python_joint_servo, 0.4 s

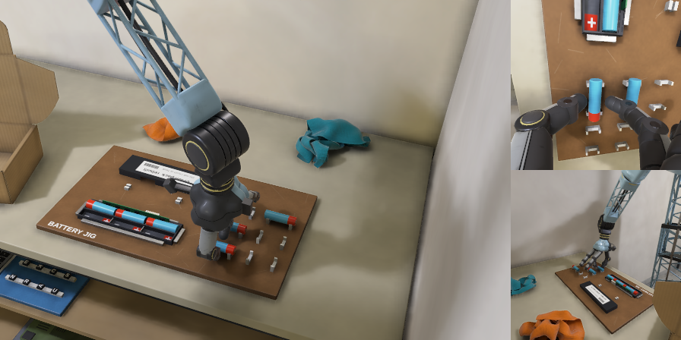R joints -4 102 -40 100 -50 -52 66, 506 -290 45, 19 3 -98, 98 -13 18, 26, tips 0 -26 176, 30 124 157, 0 24 178, -30 125 157. Torso joints 931. Camera -275 -498 839, 78 14 -61, 21 -98 4
arm.servo_j([-0.070, 1.781, -0.698, 1.744, -0.875, -0.905, 1.151])
arm.gripper.move(0.026)
arm.move_thumb(0.000, -0.026, 0.176)
arm.move_index(0.030, 0.124, 0.157)
arm.move_middle(0.000, 0.024, 0.178)
arm.move_ring(-0.030, 0.125, 0.157)
torso.move(0.931)

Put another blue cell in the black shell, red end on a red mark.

arm.servo_j([-0.070, 1.786, -0.695, 1.737, -0.869, -0.901, 1.151])
arm.move_thumb(0.000, -0.024, 0.176)
arm.move_index(0.030, 0.124, 0.158)
arm.move_middle(0.000, 0.023, 0.178)
